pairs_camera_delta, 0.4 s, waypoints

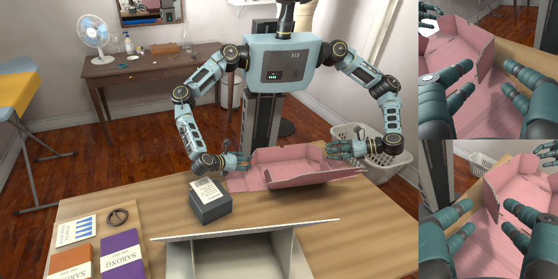R 143 84 1013, 76 -1 65, 64 19 -74, 37, tips 19 -27 131, 19 27 131, -19 27 131, -19 -27 131. L 514 48 1048, -86 14 50, 44 -29 85, 38, tips 19 27 131, 19 -27 131, -19 -27 131, -19 27 131. Base. Camera 1520, -2 -80 -60

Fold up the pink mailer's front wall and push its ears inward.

R: position x=-15 y=-1 z=+15 rotation rx=+2.5 ry=+15.2 rz=+12.0 grip=-1 thumb thumb_x=+0 thumb_y=+0 thumb_z=+0 index index_x=+0 index_y=+0 index_z=+0 middle middle_x=+0 middle_y=+0 middle_z=+0 ring ring_x=+0 ring_y=-1 ring_z=+0 | L: position x=+11 y=-3 z=+18 rotation rx=+2.1 ry=-15.9 rz=-11.4 grip=+1 thumb thumb_x=+0 thumb_y=+0 thumb_z=+0 index index_x=+0 index_y=+0 index_z=+0 middle middle_x=+0 middle_y=+0 middle_z=+0 ring ring_x=+0 ring_y=+0 ring_z=+0 | base forward=+0 left=+0 turn_left=+0.0
